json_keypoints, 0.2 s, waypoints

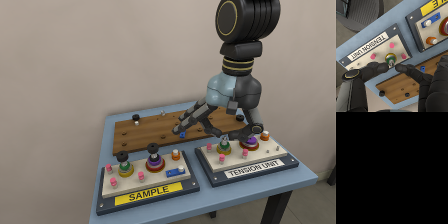R 488 -157 77, 6 2 -100, 91 40 6, 14, tips 0 -20 158, 30 123 158, 0 18 160, -30 125 157. Base. Camera 307 201 382, 64 -59 -50, -71 -70 -8
{"arm": {"points": [480.9, -159.1, 196.9, 472.2, -163.9, 76.1, 503.3, -150.2, 78.1], "thumb": [0.0, -19.7, 158.0], "index": [30.3, 123.3, 158.3], "middle": [0.0, 17.7, 160.4], "ring": [-30.3, 125.1, 156.7]}, "base": [0.0, 0.0, 0.000]}

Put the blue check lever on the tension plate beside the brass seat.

{"arm": {"points": [499.4, -159.2, 207.8, 489.6, -164.6, 87.0, 522.8, -149.3, 89.1], "thumb": [0.0, -20.7, 158.5], "index": [30.3, 125.1, 156.6], "middle": [0.0, 18.9, 160.4], "ring": [-30.3, 124.9, 157.1]}}
